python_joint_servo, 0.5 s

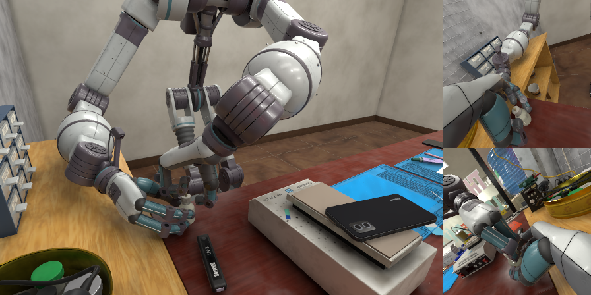R joints 10 34 7 98 95 -36 9, 625 -356 24, 31 86 -41, 94 -34 0, 26, tips 22 33 153, 35 79 154, 9 80 154. L joints 89 -13 -86 44 109 -75 -87, 629 -352 51, -4 -4 -100, 72 69 -6, 22, tips 25 -28 133, 28 -85 135, 9 -55 85. Torso joints 483. Camera 1063 -510 365, -81 45 -38, 48 88 2
right.servo_j([0.172, 0.595, 0.124, 1.703, 1.651, -0.626, 0.152])
right.gripper.move(0.026)
right.move_thumb(0.022, 0.033, 0.153)
right.move_index(0.035, 0.079, 0.154)
right.move_middle(0.009, 0.080, 0.154)
left.servo_j([1.557, -0.226, -1.505, 0.764, 1.894, -1.306, -1.525])
left.gripper.move(0.022)
left.move_thumb(0.025, -0.028, 0.133)
left.move_index(0.028, -0.085, 0.135)
left.move_middle(0.009, -0.055, 0.085)
torso.move(0.483)

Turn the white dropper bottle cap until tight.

right.servo_j([0.172, 0.594, 0.124, 1.703, 1.652, -0.626, 0.151])
right.gripper.move(0.011)
right.move_thumb(0.023, 0.052, 0.148)
right.move_index(0.033, 0.071, 0.152)
right.move_middle(0.008, 0.073, 0.152)
left.servo_j([1.557, -0.226, -1.505, 0.765, 1.894, -1.305, -1.525])
left.gripper.move(0.017)
left.move_thumb(0.024, -0.031, 0.133)
left.move_index(0.025, -0.085, 0.135)
left.move_middle(0.009, -0.054, 0.092)
